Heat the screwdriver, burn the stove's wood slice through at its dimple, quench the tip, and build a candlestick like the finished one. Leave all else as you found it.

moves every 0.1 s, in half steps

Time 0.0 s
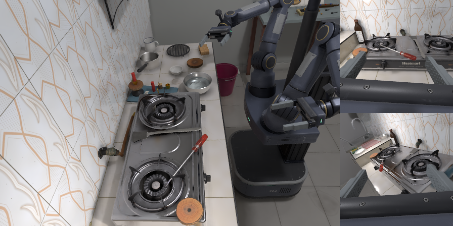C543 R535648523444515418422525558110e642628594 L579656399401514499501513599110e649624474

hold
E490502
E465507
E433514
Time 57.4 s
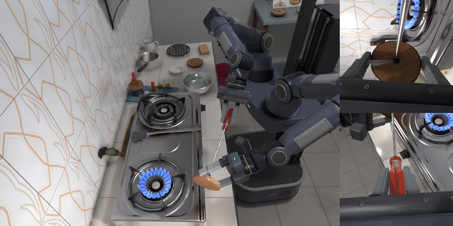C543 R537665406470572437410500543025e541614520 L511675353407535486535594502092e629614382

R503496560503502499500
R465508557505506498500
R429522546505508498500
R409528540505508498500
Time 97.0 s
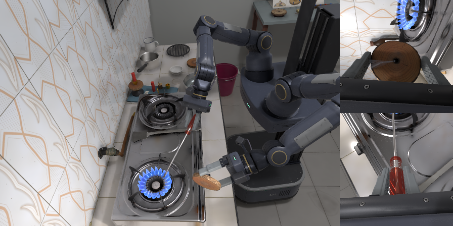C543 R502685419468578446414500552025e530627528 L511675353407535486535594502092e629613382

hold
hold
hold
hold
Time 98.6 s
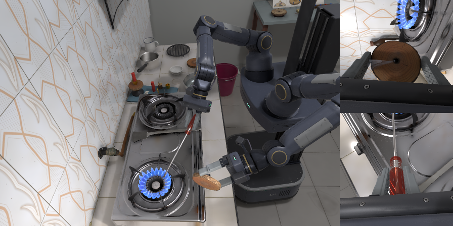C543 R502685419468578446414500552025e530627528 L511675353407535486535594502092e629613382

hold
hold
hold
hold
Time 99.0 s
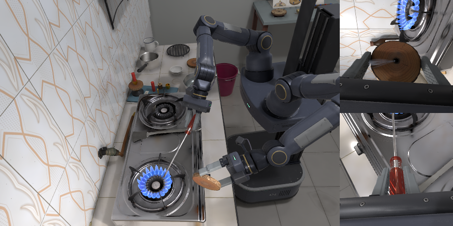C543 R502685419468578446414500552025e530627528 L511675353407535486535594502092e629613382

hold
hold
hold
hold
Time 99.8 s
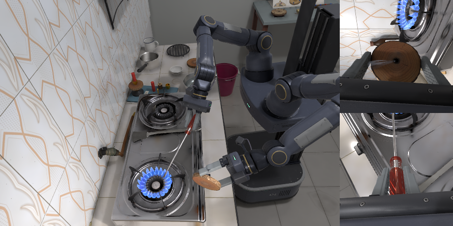C543 R502685419468578446414500552025e530627528 L511675353407535486535594502092e629613382

hold
hold
hold
hold
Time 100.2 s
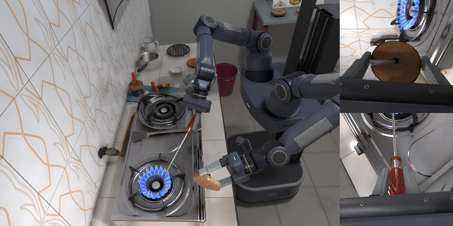C543 R502685419468578446414500552025e530627528 L511675353407535486535594502092e629613382

hold
hold
hold
hold
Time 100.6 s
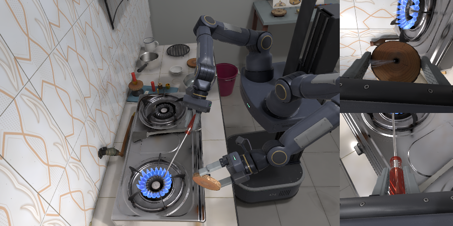C543 R502685419468578446414500552025e530627528 L511675353407535486535594502092e629613382

hold
hold
hold
hold
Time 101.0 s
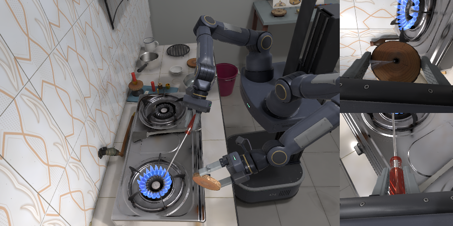C543 R502685419468578446414500552025e530627528 L511675353407535486535594502092e629613382

hold
hold
hold
hold
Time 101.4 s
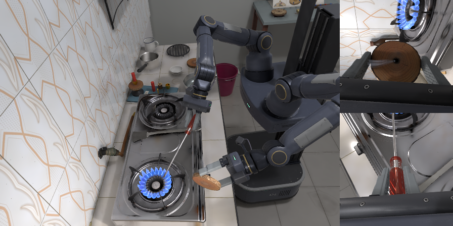C543 R502685419468578446414500552025e530627528 L511675353407535486535594502092e629613382

hold
hold
hold
hold
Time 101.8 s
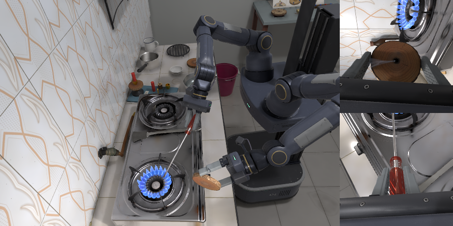C543 R502685419468578446414500552025e530627528 L511675353407535486535594502092e629613382

hold
hold
hold
hold
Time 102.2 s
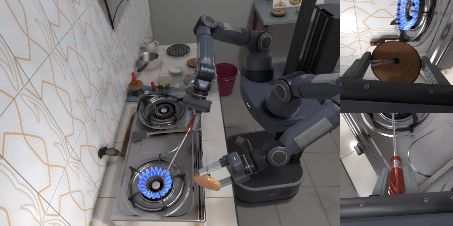C543 R502685419468578446414500552025e530627528 L511675353407535486535594502092e629613382

hold
hold
hold
hold
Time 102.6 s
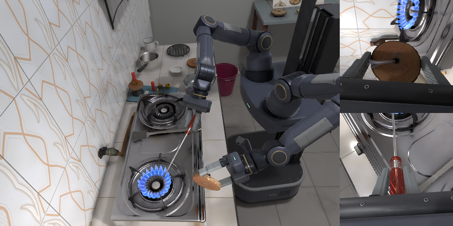C543 R502685419468578446414500552025e530627528 L511675353407535486535594502092e629613382

hold
hold
hold
hold
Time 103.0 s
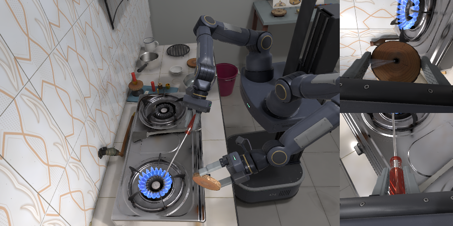C543 R502685419468578446414500552025e530627528 L511675353407535486535594502092e629613382

hold
hold
R509484510
R517468520
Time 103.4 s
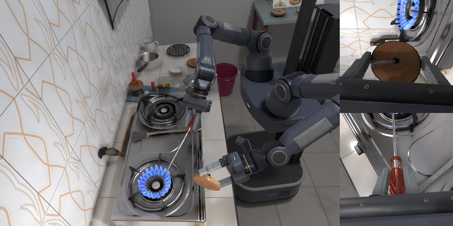C543 R503684420468578446414500552025e530626529 L511675353407535486535594502092e629614382

R532450527
R551442524497498501500
R573446507497494503500e517466516
R586460491497492503500
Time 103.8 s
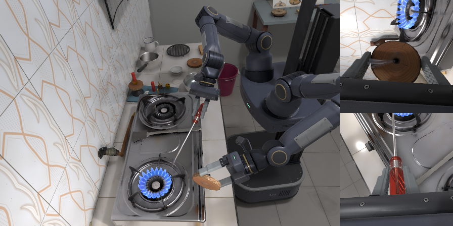C543 R513673424468577444413500550025e534618534 L511675353407535486535594502092e629614382

R593466481495492502500
R594468479494492504500
R591470475494492504500
R583472472495494502500
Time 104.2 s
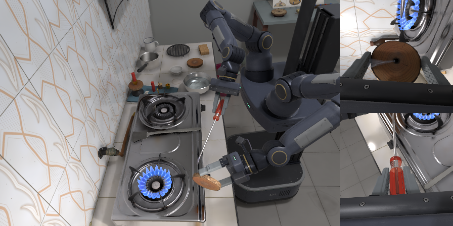C543 R533666419469574440411499545025e539611531 L511675353407535486535594502092e629614382

R553484462496494500500
R516494452
R495502455497498501500
R490502467
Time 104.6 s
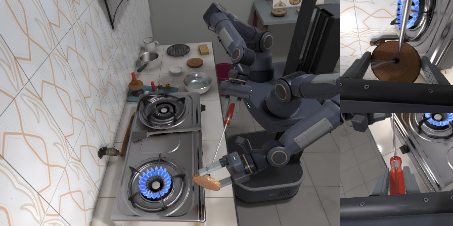C543 R539665409471573438409500542025e542612522 L511676353407535486535594502092e629614382

R492502483
hold
hold
hold
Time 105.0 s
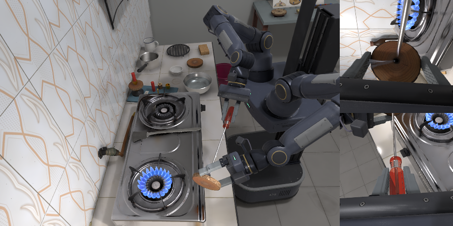C543 R538665407471572437409500542025e541613520 L511675353407535486535594502092e629614382

R498498495
R494500489
R494500484
R494500484
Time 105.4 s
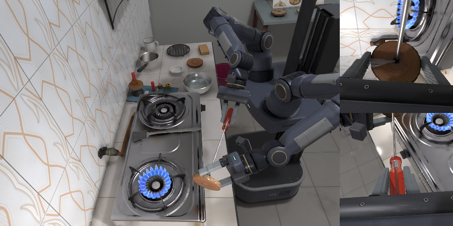C543 R537665404471572437409500542025e541615518 L511675353407535486535594502092e629614382

R494500484
R495500487
R495498491
hold
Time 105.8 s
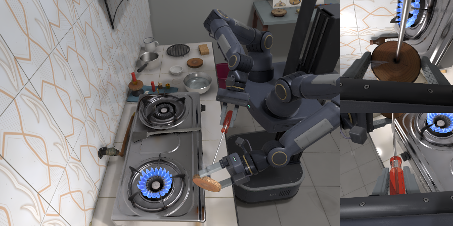C543 R536666402471573438409500542025e541616516 L511676351408535485535594502092e629614381

hold
hold
hold
hold
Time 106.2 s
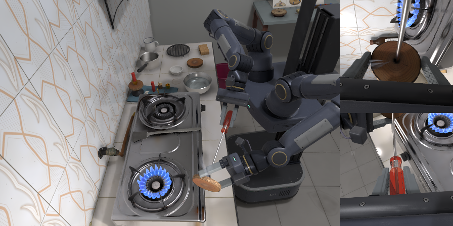C543 R536666402471573438409500542025e541616516 L511676351407535485535594502092e629614381

hold
hold
hold
hold
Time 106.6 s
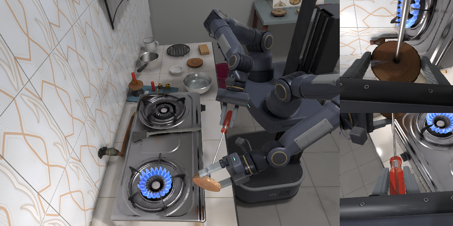C543 R535666401471572437409500542025e541616516 L511676352407535486535594502092e629614382

hold
hold
hold
hold
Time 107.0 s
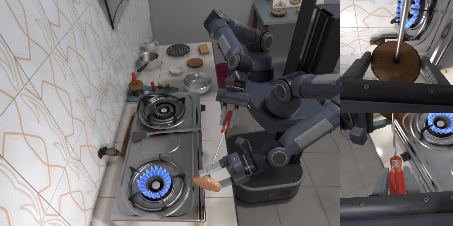C543 R535666401471572437409500542025e541616516 L511676352407535485535594502092e629614382

hold
hold
hold
hold
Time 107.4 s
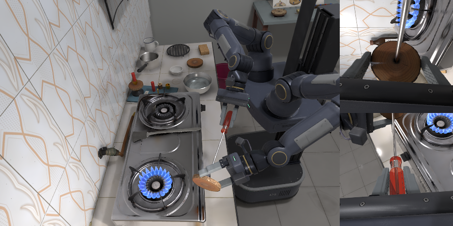C543 R535666401471572437409500542025e541616516 L511676352407535485535594502092e629614382

hold
hold
hold
hold
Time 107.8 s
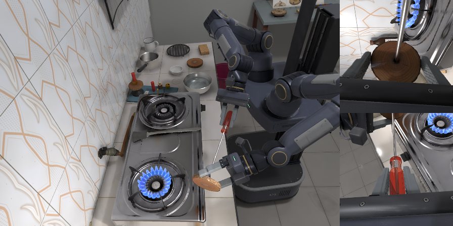C543 R535666401471572437409500542025e541616516 L511676352407535485535594502092e629614382

hold
hold
hold
hold
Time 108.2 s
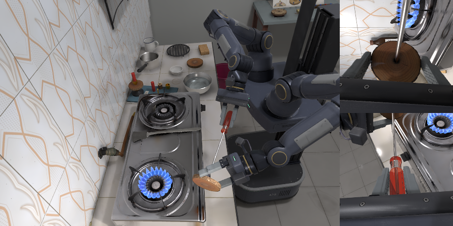C543 R535666401471572437409500542025e541616516 L511676352407535485535594502092e629614382

hold
hold
hold
hold
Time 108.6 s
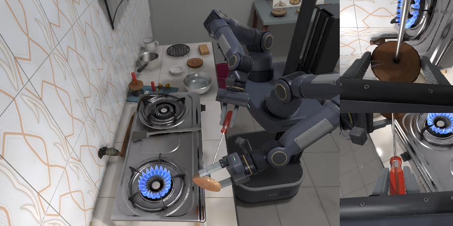C543 R535666401471572437409500542025e541616516 L511676352407535485535594502092e629614382

hold
hold
hold
hold
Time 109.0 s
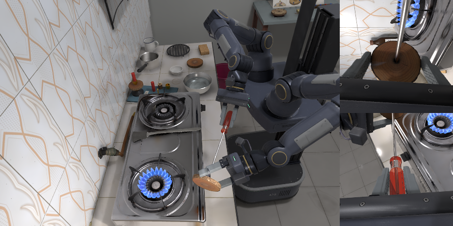C543 R535666401471572437409500542025e541616516 L511676352407535485535594502092e629614382

hold
hold
hold
hold
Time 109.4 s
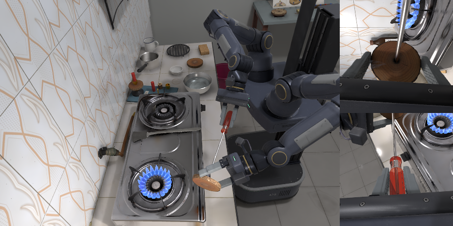C543 R535666401471572437409500542025e541616516 L511676352407535485535594502092e629614382

hold
hold
hold
hold
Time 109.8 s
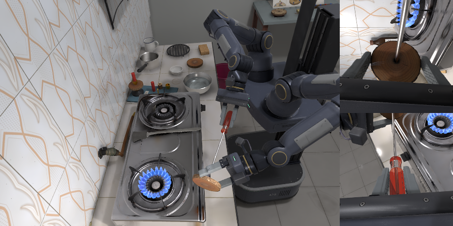C543 R535666401471572437409500542025e541616516 L511676352407535485535594502092e629614382

hold
hold
hold
hold
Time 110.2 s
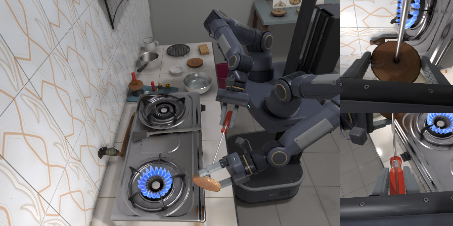C543 R535666401471572437409500542025e541616516 L511676352407535485535594502092e629614382

hold
hold
hold
hold
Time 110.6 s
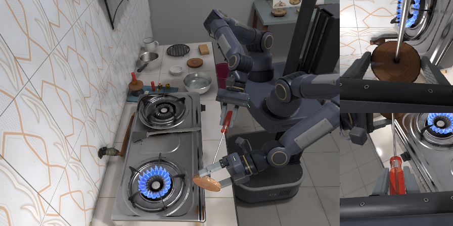C543 R535666401471572437409500542025e541616516 L511676352407535485535594502092e629614382

hold
hold
hold
hold
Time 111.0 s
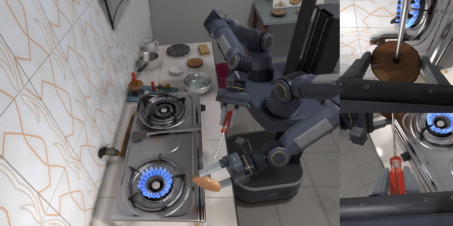C543 R535666401471572437409500542025e541616516 L511676352407535485535594502092e629614382

hold
hold
hold
hold
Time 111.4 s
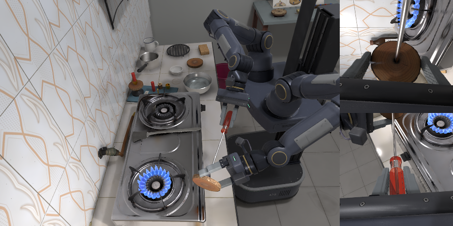C543 R535666401471572437409500542025e541616516 L511676352407535485535594502092e629614382

hold
R505496513
R514494530
R520492545
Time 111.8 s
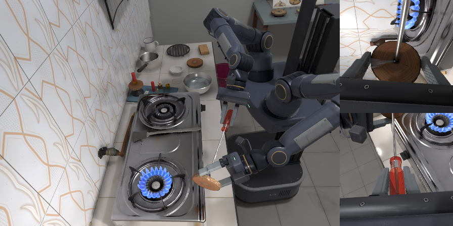C543 R537665404470572437409500542025e541615518 L511675353407535486535594502092e629614382

R517490553500502500500
R492498555503504499500
R461510551503504497500e481506540
R434520544503506497500e473520534
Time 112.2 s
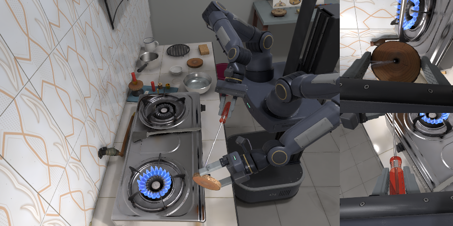C543 R534666415470573439410500544025e540612528 L511675353407535486535594502092e629614382

R419524537505508498500
R416524534505508498500
R415528531505508498500
R420532525505506498500
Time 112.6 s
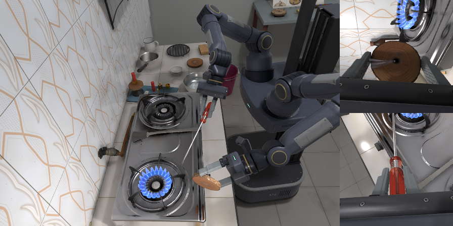C543 R516672422468576444413500549025e534617533 L511675353407535486535594502092e629614382

R433534515503506499500
R453538498
R470540483500502500500
R480536481
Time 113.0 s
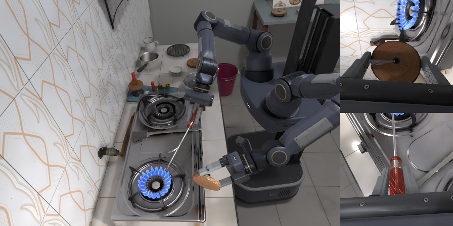C543 R504681422467578446414500552025e531624531 L511675353407535486535594502092e629614382

R489526485
R497512492
R501502498
hold
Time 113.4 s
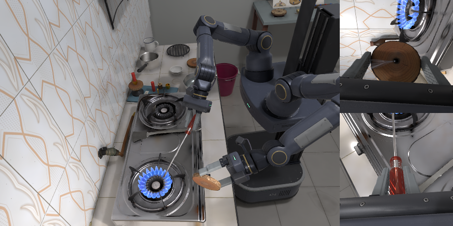C543 R502685419467578446415500552025e530627528 L511675353407535486535594502092e629613382

hold
hold
hold
hold
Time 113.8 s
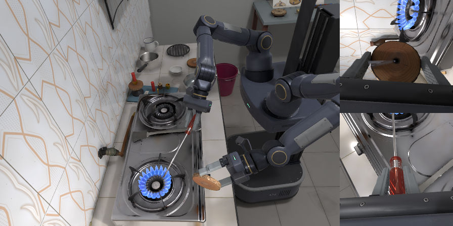C543 R502685419467578446415500552025e530627528 L511675353407535486535594502092e629614382

hold
hold
hold
hold
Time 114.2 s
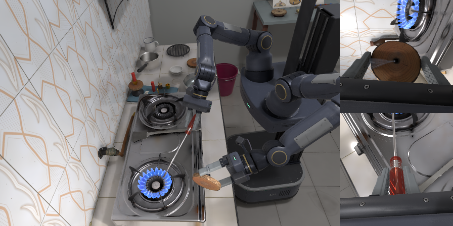C543 R502685419467578446415500552025e530627528 L511675353407535486535594502092e629614382

hold
hold
hold
hold
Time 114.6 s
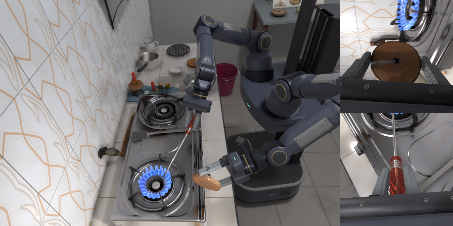C543 R502685419467578446415500552025e530627528 L511675353407535486535594502092e629614382

hold
hold
hold
hold
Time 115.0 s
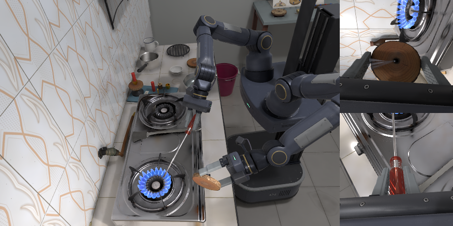C543 R502685419467578446415500552025e530627528 L511675353407535486535594502092e629614382

hold
hold
hold
hold
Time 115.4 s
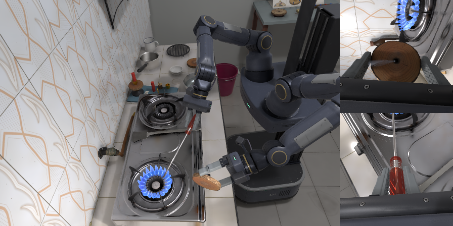C543 R502685419467578446415500552025e530627528 L511675353407535486535594502092e629614382

hold
hold
hold
hold
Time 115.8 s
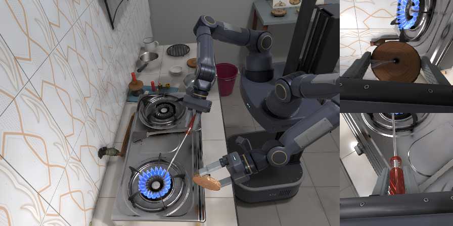C543 R502685419467578446415500552025e530627528 L511675353407535486535594502092e629614382

hold
hold
hold
hold
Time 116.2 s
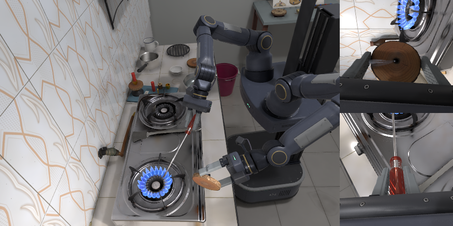C543 R502685419467578446415500552025e530627528 L511675353407535486535594502092e629614382

hold
hold
hold
hold
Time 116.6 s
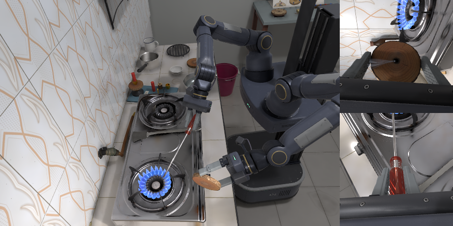C543 R502685419467578446415500552025e530627528 L511675353407535486535594502092e629614382

hold
hold
hold
hold
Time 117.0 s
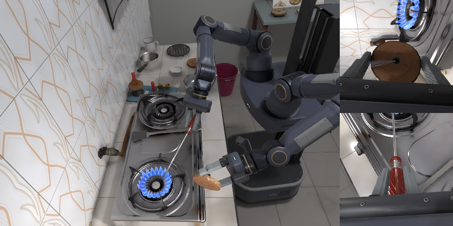C543 R502685419467578446415500552025e530627528 L511675353407535486535594502092e629614382

hold
hold
hold
hold
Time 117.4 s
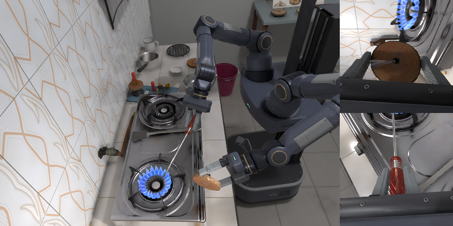C543 R502685419467578446415500552025e530627528 L511675353407535486535594502092e629614382

hold
hold
hold
hold
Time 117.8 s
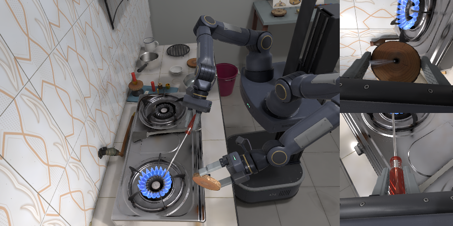C543 R502685419467578446415500552025e530627528 L511675353407535486535594502092e629614382

hold
hold
hold
hold
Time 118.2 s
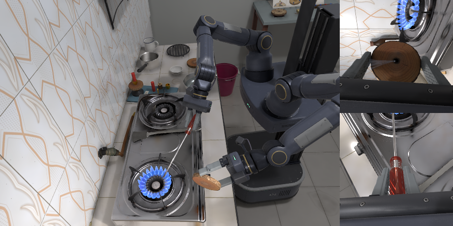C543 R502685419467578446415500552025e530627528 L511675353407535486535594502092e629614382

hold
hold
hold
hold
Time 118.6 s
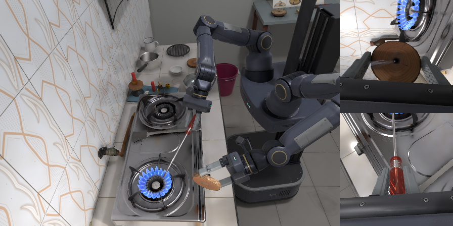C543 R502685419467578446415500552025e530627528 L511675353407535486535594502092e629614382

hold
hold
hold
hold
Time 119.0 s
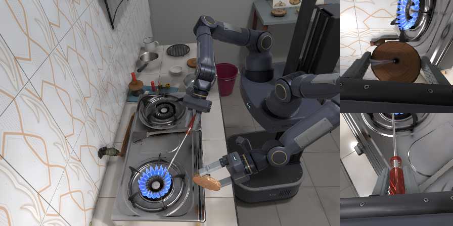C543 R502685419467578446415500552025e530627528 L511675353407535486535594502092e629614382

hold
hold
hold
hold
